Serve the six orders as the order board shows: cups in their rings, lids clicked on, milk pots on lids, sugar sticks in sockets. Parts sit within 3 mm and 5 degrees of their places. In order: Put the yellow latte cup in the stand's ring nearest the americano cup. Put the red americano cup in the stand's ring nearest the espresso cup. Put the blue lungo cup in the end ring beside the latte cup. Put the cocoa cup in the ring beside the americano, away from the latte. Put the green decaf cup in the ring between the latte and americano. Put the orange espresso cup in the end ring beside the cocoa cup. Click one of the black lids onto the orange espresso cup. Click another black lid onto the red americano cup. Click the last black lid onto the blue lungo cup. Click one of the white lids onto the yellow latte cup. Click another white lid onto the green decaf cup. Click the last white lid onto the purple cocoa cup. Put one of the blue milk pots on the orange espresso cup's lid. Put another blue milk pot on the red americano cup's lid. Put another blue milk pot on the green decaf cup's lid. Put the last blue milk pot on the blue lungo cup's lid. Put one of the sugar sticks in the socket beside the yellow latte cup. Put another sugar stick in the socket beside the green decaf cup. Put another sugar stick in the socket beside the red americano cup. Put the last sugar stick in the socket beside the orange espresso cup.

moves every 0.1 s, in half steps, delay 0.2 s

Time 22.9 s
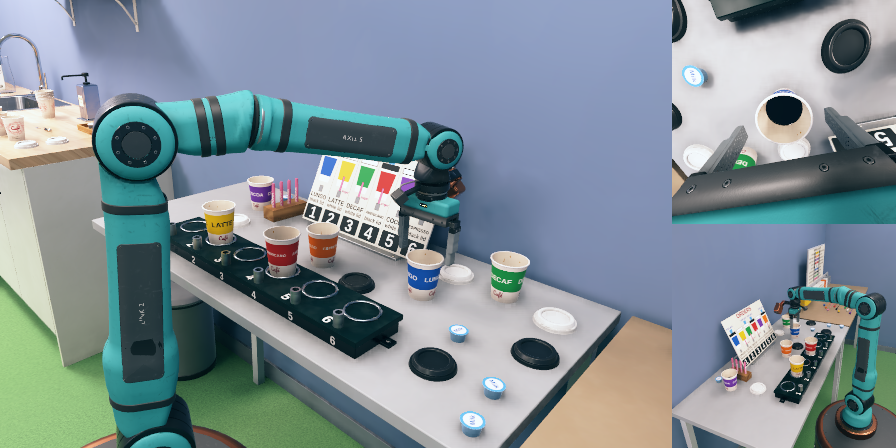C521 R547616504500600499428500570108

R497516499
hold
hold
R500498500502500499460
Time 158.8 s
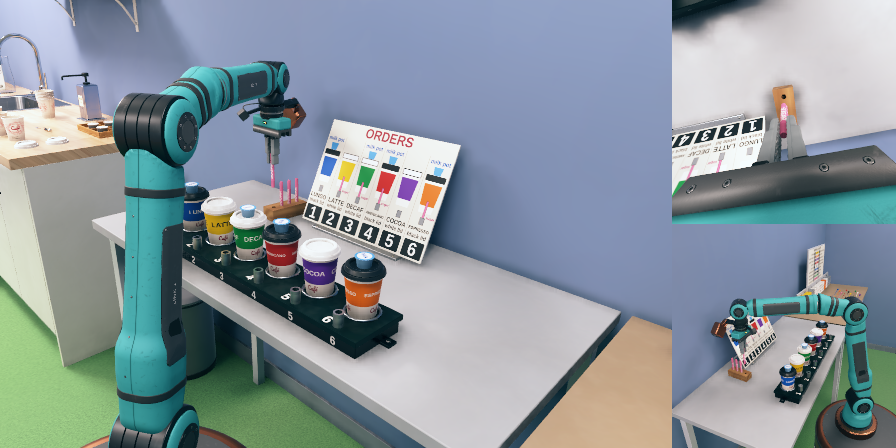C521 R455594613500600500428500570009

R435460366
R433468362
R431472361
R433472361
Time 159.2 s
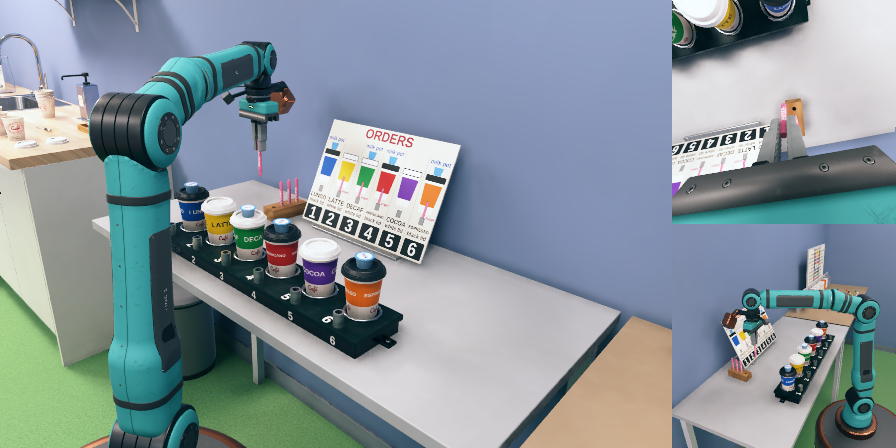C521 R447583597500600500428500570009

R432472359
R432474359
R432478359
R430486359
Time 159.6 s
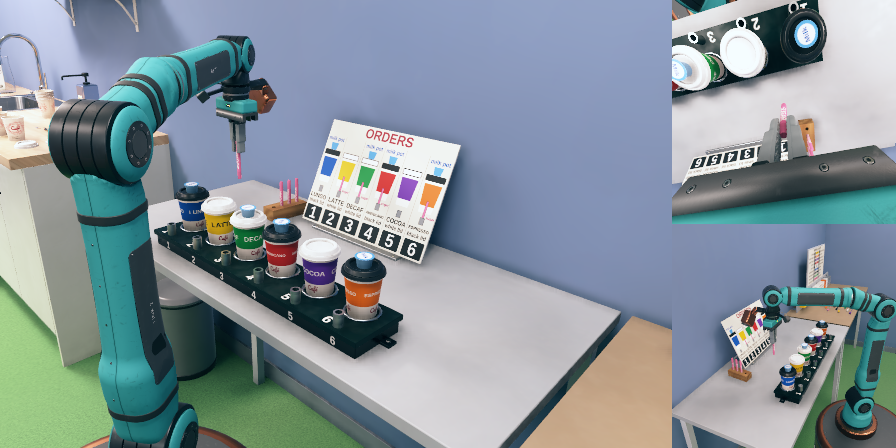C521 R437579575500600500428500570009

R431496361
R433506361500500500500
R442536381
R459578417
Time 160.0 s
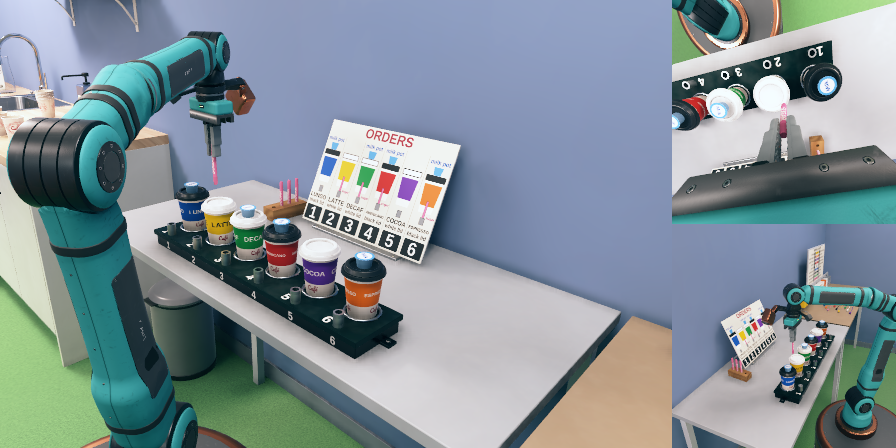C521 R426577554500600500428500570009

R477608455
R489614483
R495596493
R499572496
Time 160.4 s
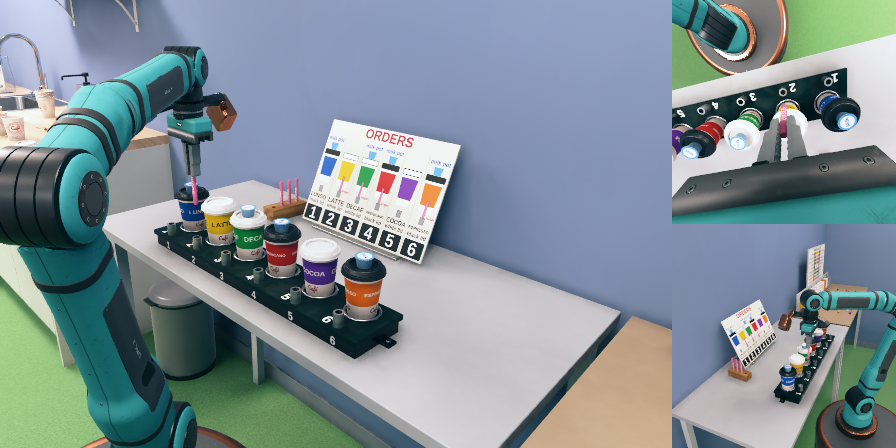C521 R419586539500600500428500569009

R499546498
hold
R497508499
hold
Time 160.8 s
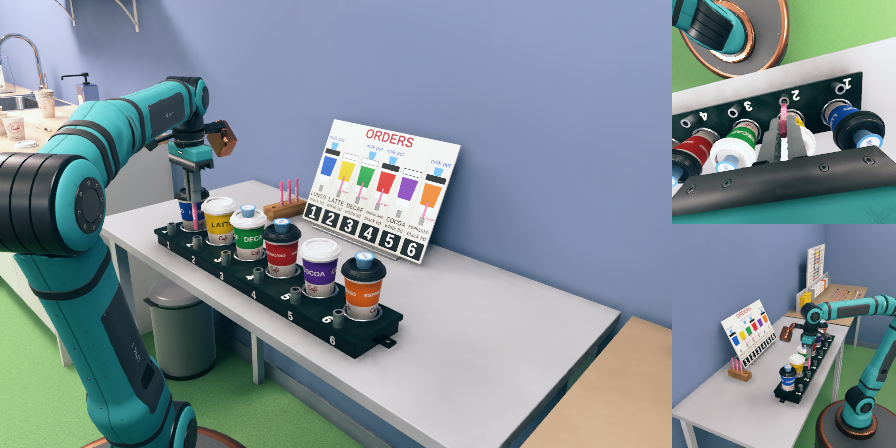C521 R418600538500600500428500570009

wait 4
R498500501
hold
hold
R499508503
R499516503
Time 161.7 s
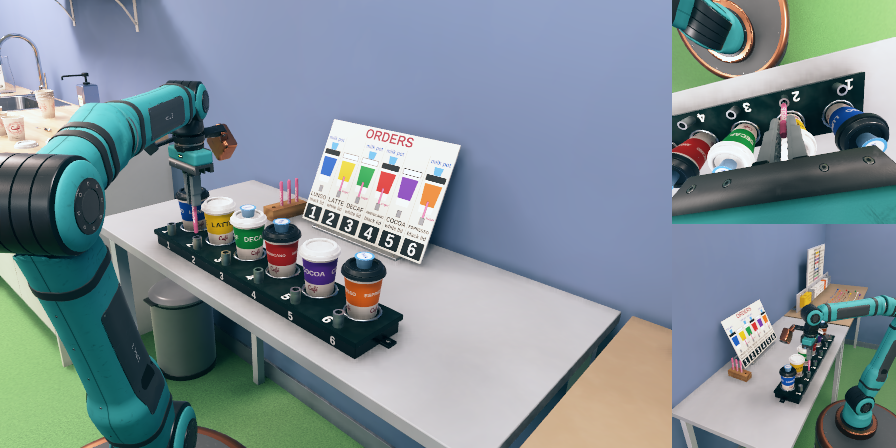C521 R418601538500600500428500570009

R499526503
R498532501
R497540499
R499544498
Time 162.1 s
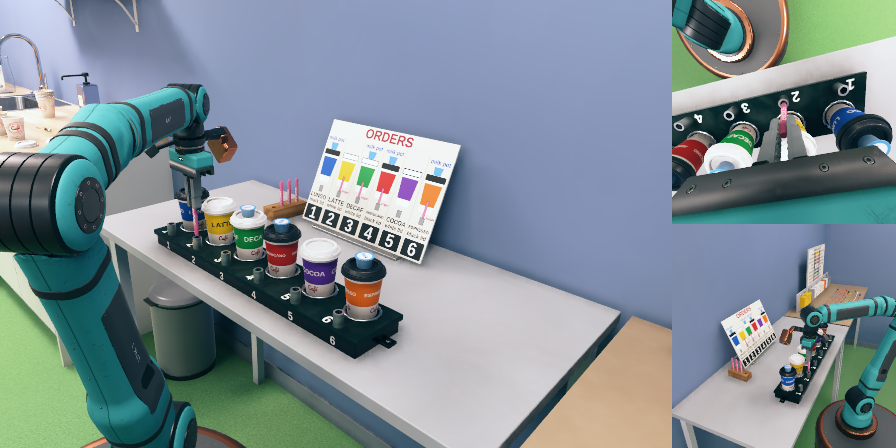C521 R418603538500600500428500570009

R499538498
R500524500
R498512501
hold
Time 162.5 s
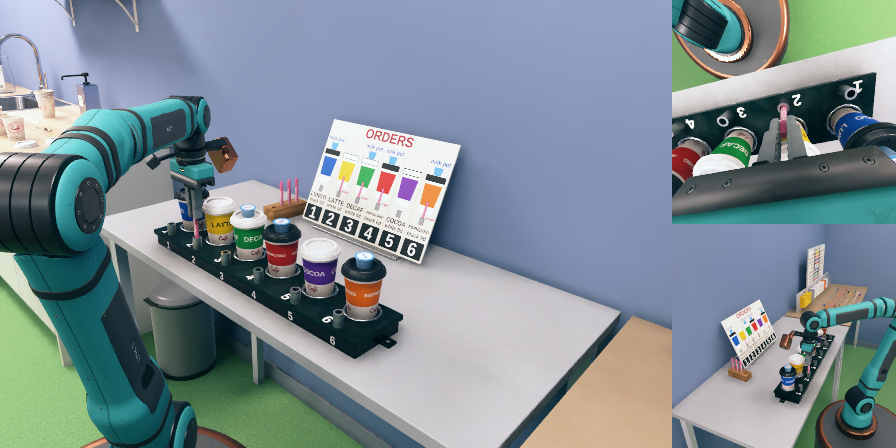C521 R418610538500600500428500570009

hold
R497502499500500500519
hold
hold
